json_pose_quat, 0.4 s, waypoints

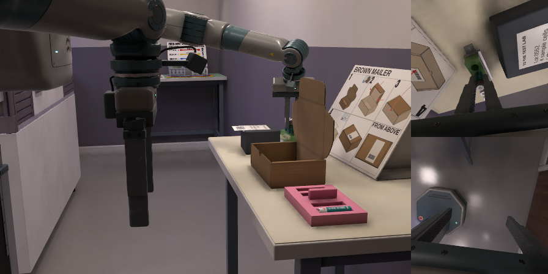R 322 -411 127, 0 0 -100, 0 -100 0, 128. L 759 429 77, 9 41 -91, -98 21 0, 17. Base. Camera 375 -1050 350, 6 98 -20, 100 -7 -2
{"right": {"position": [0.322, -0.411, 0.127], "rotation": [0.001, -1.000, 0.000, 0.001], "gripper": 0.128}, "left": {"position": [0.759, 0.429, 0.077], "rotation": [0.169, -0.614, 0.759, 0.136], "gripper": 0.017}, "base": [0.000, 0.000, 0.000]}

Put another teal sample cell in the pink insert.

{"left": {"position": [0.757, 0.427, 0.104], "rotation": [0.168, -0.618, 0.756, 0.133], "gripper": 0.000}}
